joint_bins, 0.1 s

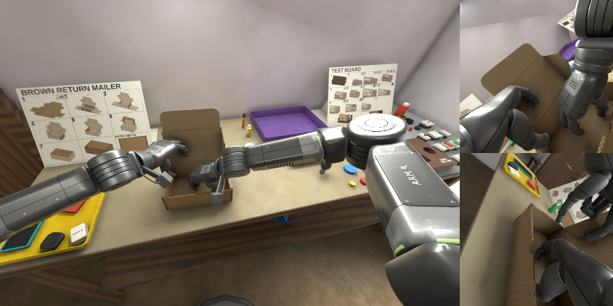R joints 93 32 -109 105 56 -38 29, 485 -27 18, 15 -6 -99, 51 86 2, 50, tips 13 18 124, 23 82 125, 6 83 125, -10 40 65, -21 39 58. L joints 75 43 -77 114 35 -50 50, 529 49 121, 31 -21 -93, -77 51 -37, 63, tips 15 -8 124, 24 -86 125, 6 -85 125, -10 -40 66, -22 -40 59. Torso joints 249. Base. Camera 112 -19 541, 70 -18 -69, -23 -97 2

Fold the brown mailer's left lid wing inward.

128 128 128 128 128 128 128 153 128 128 128 128 128 128 128 128 128 128 128 128 128 128 128 128 128 128 128 128 128 128 169 128 128 128 128 128 128 128 128 128 128 128 128 128 128 128 128 128 128 128
